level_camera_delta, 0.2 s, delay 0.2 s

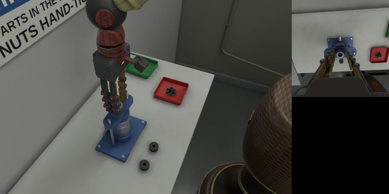R -79 488 436, -1 100 0, 43 1 91, 41. Camera 670, 0 73 68, 100 0 0

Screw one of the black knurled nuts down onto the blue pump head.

R534466484500476500500
